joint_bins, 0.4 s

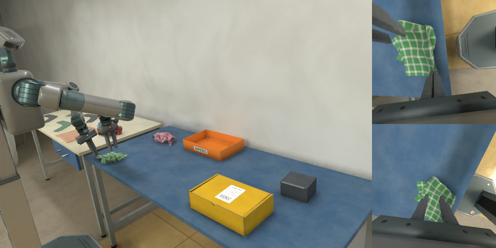R joints 67 21 -97 109 61 -82 -11, 500 -25 82, 7 2 -100, -98 -21 -8, 36. L joints 76 26 -127 125 37 -69 28, 427 102 33, 24 -5 -97, -97 0 -24, 2. Torso joints 822. Base. Camera -236 -1673 751, 61 73 -31, 74 -66 -11

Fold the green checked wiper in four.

131 118 129 87 146 135 75 71 128 128 128 128 128 128 128 0 128 128 128 128
